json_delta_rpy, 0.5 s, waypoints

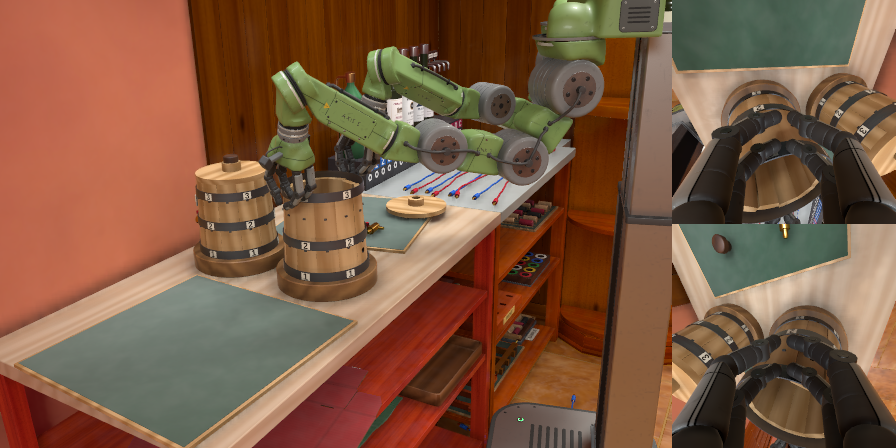R 546 178 235, 33 6 -94, -91 29 -30, 5, tips 18 -10 147, 18 11 147, -18 10 147, -18 -11 146. L 614 403 235, 23 -24 -94, 91 -29 29, 5, tips 19 10 146, 18 -10 147, -18 -11 147, -18 10 147. Base. Camera 88 1606 643, 31 -89 -34, -95 -32 -5

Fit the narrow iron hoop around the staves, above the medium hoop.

{"right": {"position": {"x": 0.0, "y": 4.7, "z": 0.7}, "rotation": {"roll": 0.8, "pitch": -0.2, "yaw": 0.0}, "thumb": {"thumb_x": 0.0, "thumb_y": -0.1, "thumb_z": 0.0}, "index": {"index_x": 0.0, "index_y": -0.2, "index_z": 0.6}, "middle": {"middle_x": 0.0, "middle_y": 1.3, "middle_z": -0.1}, "ring": {"ring_x": 0.0, "ring_y": 0.4, "ring_z": 0.1}}, "left": {"position": {"x": 0.4, "y": -4.7, "z": -1.4}, "rotation": {"roll": -0.6, "pitch": 0.1, "yaw": 0.0}, "thumb": {"thumb_x": 0.0, "thumb_y": 0.5, "thumb_z": 0.1}, "index": {"index_x": 0.0, "index_y": 0.0, "index_z": -0.7}, "middle": {"middle_x": 0.0, "middle_y": 0.7, "middle_z": 0.0}, "ring": {"ring_x": 0.0, "ring_y": -0.5, "ring_z": -0.4}}, "base": {"forward": 0.0, "left": -0.1, "turn_left": 0.0}}
